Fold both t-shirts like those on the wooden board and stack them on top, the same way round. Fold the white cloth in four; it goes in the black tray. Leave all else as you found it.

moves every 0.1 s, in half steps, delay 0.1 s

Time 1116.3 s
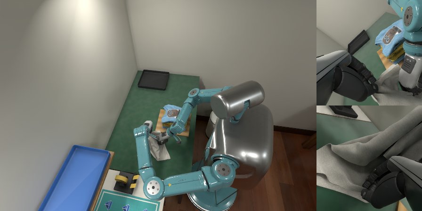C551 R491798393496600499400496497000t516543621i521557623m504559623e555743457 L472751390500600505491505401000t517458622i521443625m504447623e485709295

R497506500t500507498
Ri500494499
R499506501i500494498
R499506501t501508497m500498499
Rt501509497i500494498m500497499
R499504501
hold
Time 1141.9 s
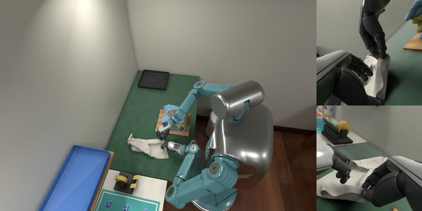C551 R492783395491594467401487490000t516543622i521557624m504555623e566738471 L500789378455588515583548473049t515485624i521421625m504421625e511758298

R501494501494496500500 L499512510504488513500e535528513
L497510506504492510500e527520510
R500498500497498500500 Le514510503
L500502500501498501500
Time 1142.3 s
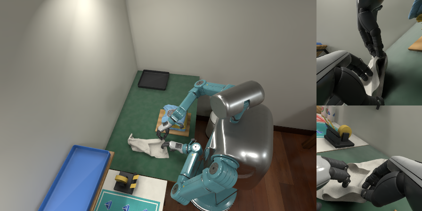C551 R493782395492593463402486488000t516543622i521557624m504555623e567737473 L500791380445582513580557482049t515485624i521421625m504421625e518764301

hold
hold
L494498503499498501500
L489496503497496500500e507504501
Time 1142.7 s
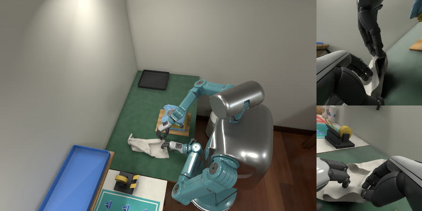C551 R493782395492592463402486487000t516543622i521557624m504555623e567737473 L500791380444582513580557483049t515485624i521421625m504421625e518765301

L483496503499496499500e511506500
L480498503500496500500e508504497
L479498502
L479498499
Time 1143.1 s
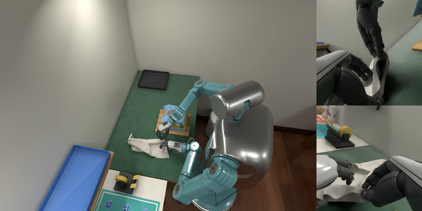C551 R493782395492592463402486487000t516543622i521557624m504555623e567737473 L497791380444582511581557485049t515485624i521421625m504421625e520765302

L479500496
L480500494
L484500496
L490500496
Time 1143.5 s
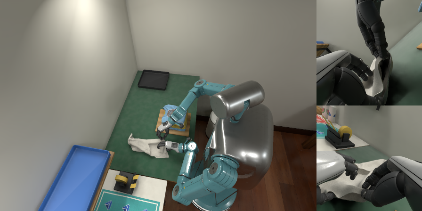C551 R493782395492592463402486487000t516543622i521557624m504555623e567737473 L492791379443582510580558485049t515485624i521421625m504421625e518764300

hold
L499500499
hold
hold
L497498494
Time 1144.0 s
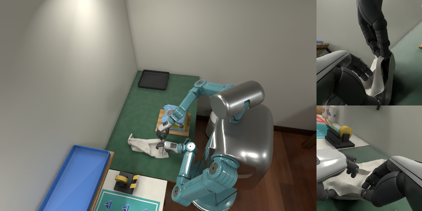C551 R493782395492592463402486487000t516543622i521557624m504555623e567737473 L491791379444582511580557485049t515485624i521421625m504421625e518764299

L494496489
L494494483
L496492479
L494494475
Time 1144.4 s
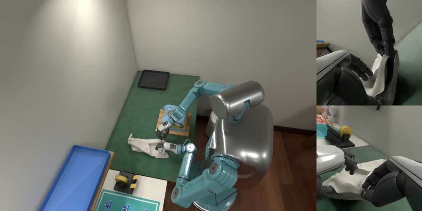C551 R493782395492592463402486487000t516543622i521557624m504555623e567737473 L490790376444582511580557485049t515485624i521421625m504421625e517763297

L497496475
L498498473
L501498473
L503498475
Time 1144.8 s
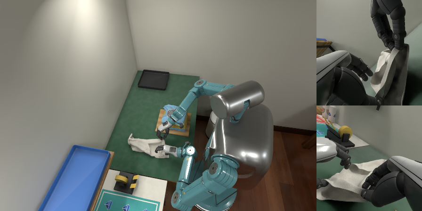C551 R493782395492592463402486487000t516543622i521557624m504555623e567737473 L489789371444582511580557485049t515485624i521421625m504421625e517762292

L506500475e496492479
L507500476
L507498479
L507500484
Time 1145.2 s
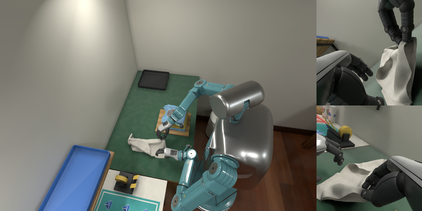C551 R493782395492592463402486487000t516543622i521557624m504555623e567737473 L491788366444582511580557485049t515485624i521421625m504421625e517760287

L506500489
hold
hold
hold
L500498503499500496500
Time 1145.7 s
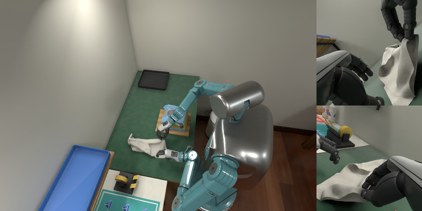C551 R493782395492592463402486487000t516543622i521557624m504555623e567737473 L491788364443582511580558485049t515485624i521421625m504421625e517760285

L500496508497500492500
L499494513497500489500
L497494517499500487500
L496494518497500486500
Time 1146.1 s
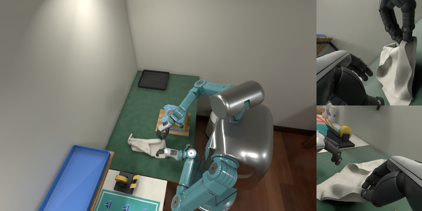C551 R493782395492592463402486487000t516543622i521557624m504555623e567737473 L492788365449585509584552484049t515485624i521421625m504421625e517760286

L496496521497498486500
L496500527497500486500
L496504530497500486500
L496506530497500486500
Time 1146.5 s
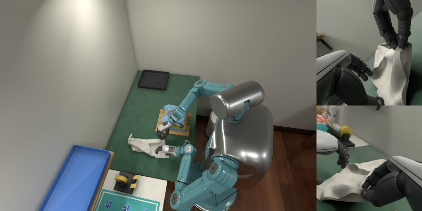C551 R493782395492592463402486487000t516543622i521557624m504555623e567737473 L491788370458590507589543483049t515485624i521421625m504421625e516761291

L495510528497500486500
L496516518499500490500e494498517
L499522507499500493500
L500522500
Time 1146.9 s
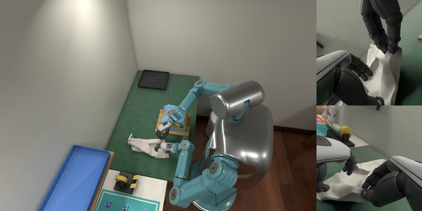C551 R493782395492592463402486487000t516543622i521557624m504555623e567737473 L490790375466594506592535483049t515485624i521421625m504421625e515761296

L500518500
L500510500
hold
hold
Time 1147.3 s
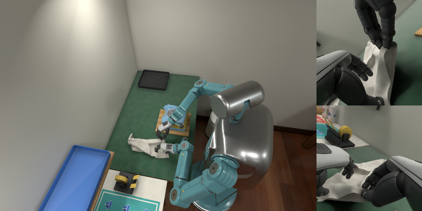C551 R493782395492592463402486487000t516543622i521557624m504555623e567737473 L490794375467594505593534483049t515485624i521421625m504421625e515762296

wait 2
L500502500
hold
L500504500
hold
L500502500
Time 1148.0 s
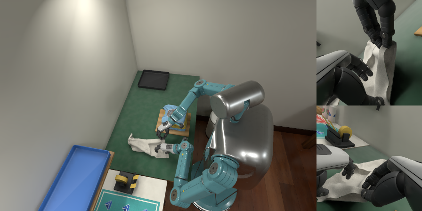C551 R493782395492592463402486487000t516543622i521557624m504555623e567737473 L490794375467594505593534483049t515485624i521421625m504421625e516762296

L500502500
hold
Lt500501501
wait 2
Lt500502500
L500502497
L500502494
L499502490t500502500
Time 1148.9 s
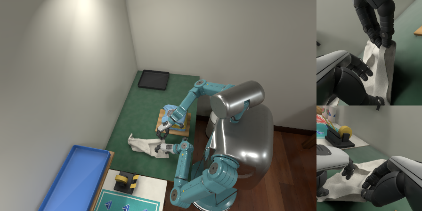C551 R493782395492592463402486487000t516543622i521557624m504555623e567737473 L490794375467594505593534483049t515485625i521421625m504421625e516762296

L499502490
L497502489t499503500
L500502489
Rt501510496 L500502489t498503500
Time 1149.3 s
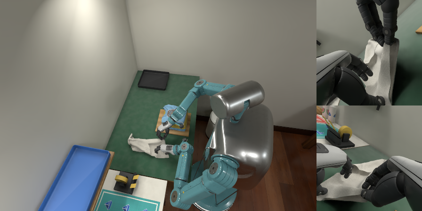C551 R493782395492592463402486487000t516543622i521557624m504555623e567737473 L490794373467594505593534483049t517485624i521421625m504421625e516761294

L500502489
L499502487t497503500
L499504487
L499504487
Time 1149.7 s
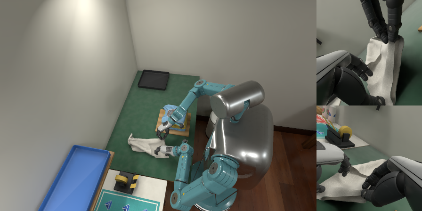C551 R493782395492592463402486487000t516543622i521557624m504555623e567737473 L490794371467594506593534483050t517486624i521421625m504421625e516761292

L499502487
L499502490t496503500
hold
hold
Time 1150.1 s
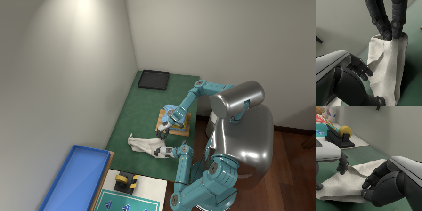C551 R493782395492592463402486487000t516543622i521557624m504555623e567737473 L490794369467594506593534483050t517486624i521421625m504421625e516760290

L500504497t496502500
hold
L500502497
L501494499500500503500
L504486501501500507500
L510482504503500508500t501499500
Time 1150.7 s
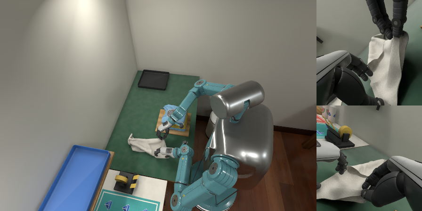C551 R492782395492592463402486487000t516543622i521557624m504555623e567737473 L490794369466594505593534483051t513487624i521421625m504421625e516760289

L516484507503500508500t502499500
L524488513503500511500t502498500
L531492517501500510500
L533496521501500510500t501499500
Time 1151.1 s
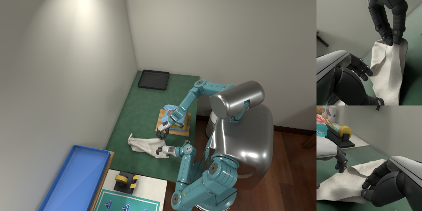C551 R493782395492592463402486487000t516543622i521557624m504555623e567737473 L493790370460591507590541484051t514487624i521421625m504421625e517762291

L530498524501500510500
L521500527501500510500e524520527
L513502527501500507500e528520525
L509506528501498507500e533520524
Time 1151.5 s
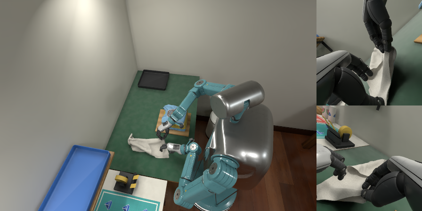C551 R493782395492592463402486487000t516543622i521557624m504555623e567737473 L499790375454588508587547484050t515486624i521421625m504421625e521766297

L504510530501496507500e536520527
L502512530501496507500e527516527
L499512527
L497512520501498504500
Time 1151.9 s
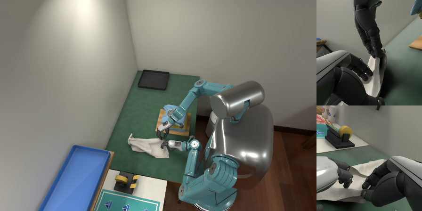C551 R493782395492592463402486487000t516543622i521557624m504555623e567737473 L500791381449586508585551487050t515486624i521421625m504421625e528770303

L497510514
L499506510500500503500
L499502504
Lt501501500
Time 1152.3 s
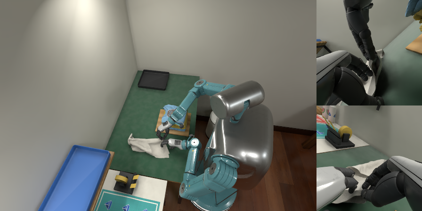C551 R493782395492592463402486487000t516543622i521557624m504555623e567737473 L499793384447585508584553488049t514485624i521421625m504421625e529770306

hold
hold
L496498501t501505500i500498500m500497500
L492496500
L486494500501500501500t501510500i500494500m500493500
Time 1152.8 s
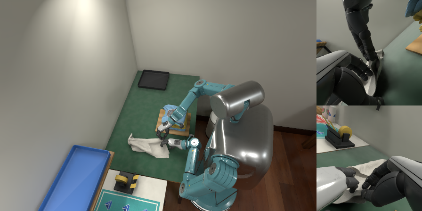C551 R493782395492592463402486487000t516543622i521557624m504555623e567737473 L499793385447585508584553487052t515487624i521420625m504420625e529770306

L483494500t501505500i500498500m500498500
L480494500t500508500i500493500m500494500
L480496500t500503500i500497500m500498500
L480498500t500504500i500493500m500494500
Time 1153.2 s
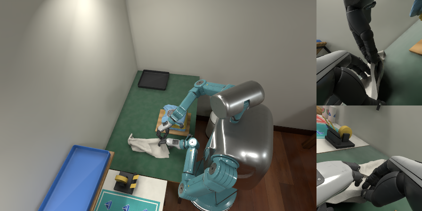C551 R493782395492592463402486487000t516543622i521557624m504555623e567737473 L495792385447584508583554488066t516495624i521414625m504414625e527770306

L479498499t500501500i500497500m500497500
L479498499t500503500i500495500m500495500
L480498500
L480500500i500498500
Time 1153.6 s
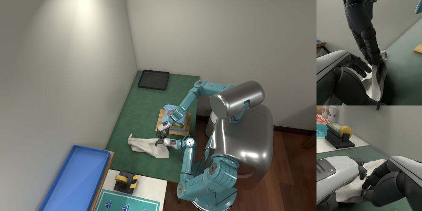C551 R493782395492592463402486487000t516543622i521557624m504555623e567737473 L491791385447584508583554488073t515498624i521409625m504409625e525769305

L480500497
L480500497
L480500497t499500500e486492497
L482500499
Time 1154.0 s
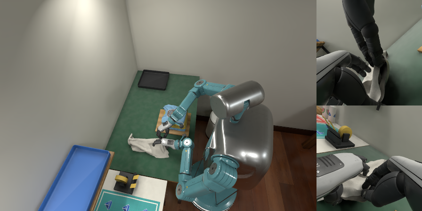C551 R493782395492592463402486487000t516543622i521557624m504555623e567737473 L487791384447584508583554488076t516499624i521408625m504408625e524768304

L483500497
L489502497
L491502497
L494500500
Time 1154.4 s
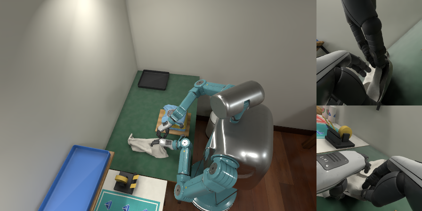C551 R493782395492592463402486487000t516543622i521557624m504555623e567737473 L484791384447584508583554488076t515499624i521408625m504408625e522767304

hold
hold
hold
L503500497500500503500t500499500i500501500m500501500
L504500496501498504500t500497500i500502500m500502500
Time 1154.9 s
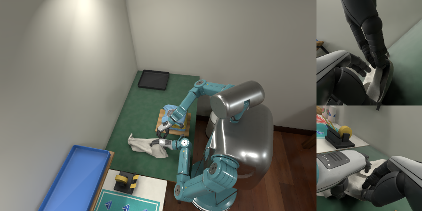C551 R493782395492592463402486487000t516543622i521557624m504555623e567737473 L483791384447584508583554488076t515499624i521408625m504408625e521766303

L506500491501498504500t500495500i500504500
L507498490500498506500t500490501i500507501m501503500
L508498489500500506500t501485500i500510500m501506500
L508500489500498506500t501500500i500501500m500501500
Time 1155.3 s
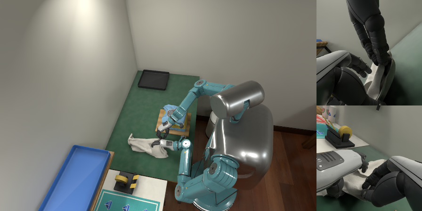C551 R493782395492592463402486487000t516543622i521557624m504555623e567737473 L484791382443582508581557489065t515492625i521413626m504411625e522767302

L508500489500498506500t500505500m500501500
L508498489501498504500t499506500i500496500
L507498487501498504500i500499500m500501500
L506500486500496503500i500501500m500502500
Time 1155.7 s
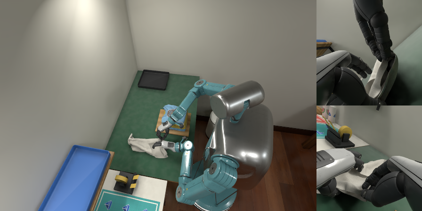C551 R493782395492592463402486487000t516543622i521557624m504555623e567737473 L486790379441580508579560490065t515493625i521413625m504412625e524767301

L506502486500496503500t500497500i500503500
L506500486t500499500i500501500
L504500490500498503500t500498500i500502500m500501500
L503500494t500501500i500499500
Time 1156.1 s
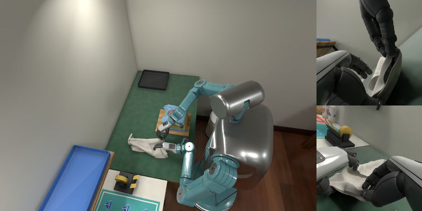C551 R493782395492592463402486487000t516543622i521557624m504555623e567737473 L487790376439579507578561492061t515491625i521415625m504414625e525768299

L503500497
Li500499500
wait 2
Lt500501500
L501500501500502503500t500497500i500503500m500502500
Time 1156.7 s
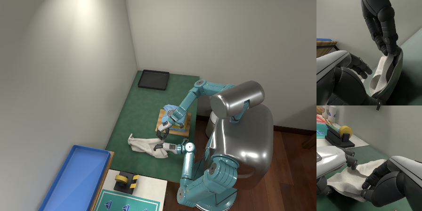C551 R493782395492592463402486487000t516543622i521557624m504555623e567737473 L487790376438578506578562492062t515492625i521415625m504415625e525768298

L504500501t500499500i500502500
L506502500500504503500t500497500i500505500m500505500
L506502500500504503500t500497500i500505500m500505500
L504502499500504503500t500494500i500505500m500505500
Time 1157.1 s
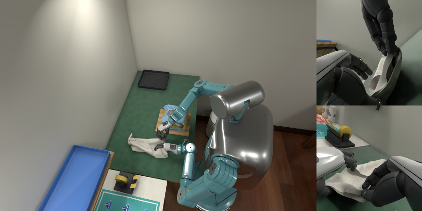C551 R493782395492592463402486487000t516543622i521557624m504555623e567737473 L488790376437577507577564491057t515490625i521418625m504418625e525768298

L504502499500502503500t500497500i500505500m500505500
L504502499501502504500t500495500i500505500m500505500e494496497
L506502500501504504500i500505500m500505500
Lt500494500i500505500m500505500
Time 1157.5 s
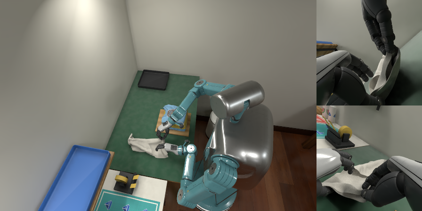C551 R493782395492592463402486487000t516543622i521557624m504555623e567737473 L489791376435575509575566490045t515485625i521424626m504424625e525768297

L503500500500504503500i500505500m500505500
L504502499t500495500i500505500m500505500
L504502499500502503500t500495500i500505500m500505500
L504502499500504503500t500494500i500506500m500505500
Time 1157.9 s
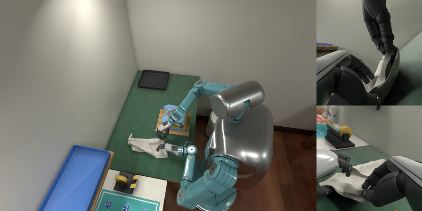C551 R493782395492592463402486487000t516543622i521557624m504555623e567737473 L490791376434574511573567488034t515480625i521431626m504430625e525767296

L504502499501504504500t500494500i500504500m500504500
L504502499t500494500i500505500m500505500
L504502499500502503500t500494500
L503502500500504503500t500495498i500503499m500501499
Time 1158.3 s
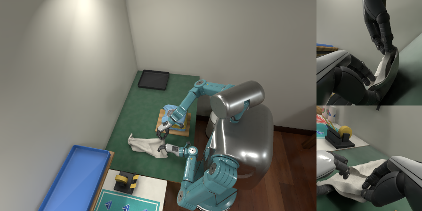C551 R493782395492592463402486487000t516543622i521557624m504555623e567737473 L491791376432573513571569487021t516473625i521436626m504436625e525767295

L503502500500504503500t500489497i500507498m500504499
L504502499501504504500t499495500i500505500m500505500
L504502499t499499501i500503501m500504501
L504502499500502503500t500500501i500502501m500504500
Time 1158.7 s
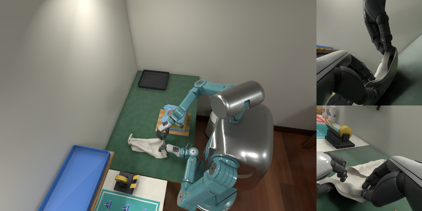C551 R493782395492592463402486487000t516543622i521557624m504555623e567737473 L491792376431571515569571485008t515465624i521442625m504441625e525767294

L501500499500504503500t500496500i500505500m500505500
Li500506500m500505500
L499498501501502501500t500496500i500506500m500505500
Lt500496500i500506499m500505500
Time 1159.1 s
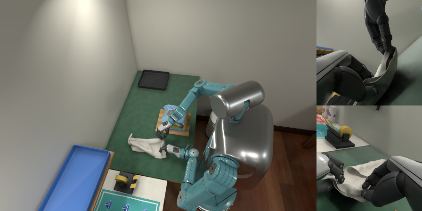C551 R493782395492592463402486487000t516543622i521557624m504555623e567737473 L492792375430570516568572484001t515462624i521447626m504446625e525767293

L500500500t500496500i500506498m500505500
Lt500494500m500505500
Lt500495499i499503499m500501499
Lt501488496i499508497m500504498
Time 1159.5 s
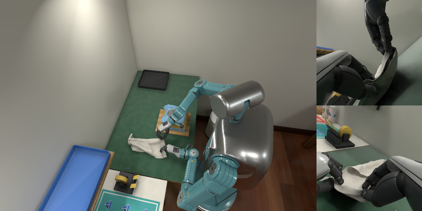C551 R493782395492592463402486487000t516543622i521557624m504555623e567737473 L492791376430569517568572484000t515462626i522449626m504450626e525767293

Lt502481493i498513495m500506496
Lt502478491i498515494m500508496
hold
hold
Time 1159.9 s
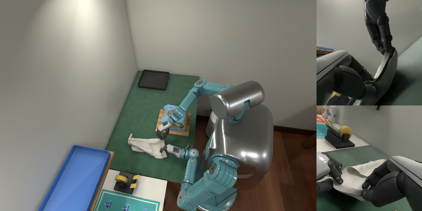C551 R493782395492592463402486487000t516543622i521557624m504555623e567737473 L492791376430569517568572484000t513462625i519450626m503451625e525767293

hold
Li502515494
hold
hold
hold
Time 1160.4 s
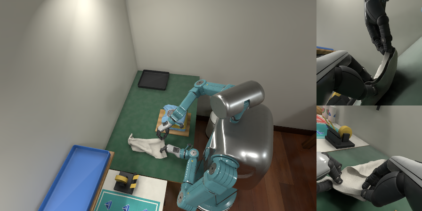C551 R493782395492592463402486487000t516543622i521557624m504555623e567737473 L492791376430569517568572484000t514462625i520450625m503451625e525767293

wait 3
R500498500501502501500 L499494499
R500496500503504503500 L499486499500502500500
R501492499504504501500 L497478497499502499500
R501490501504506501500 L497472494499504499500
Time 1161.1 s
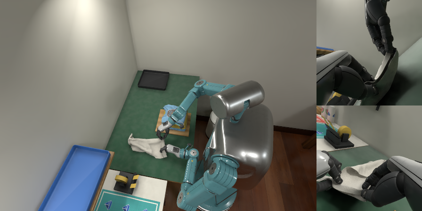C551 R493782395490593464402485488000t516543622i521557624m504555623e567737473 L491790375430569517568572484000t514462625i520450625m503451625e524766292

R501486501504506501500 L497470494500504497500
R501486499503506503500 L497470497
R501484499504506504500 L497470497499502499500e484490496
R503486500506506503500 L497470497499504499500
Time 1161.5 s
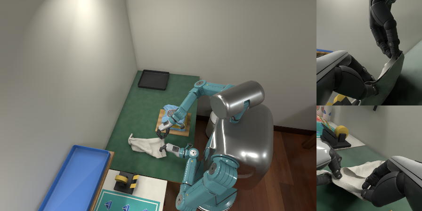C551 R493779395488593467402484492000t516543622i521557624m504555623e567738472 L491784375432571518568571482000t514462625i520450625m503452625e523765290

R500484500504506501500 L499470499499504499500
R500482500504506501500 L499470499500504497500
R500480500504506504500 L496470499
R500480500504506504500 L497470500499504499500
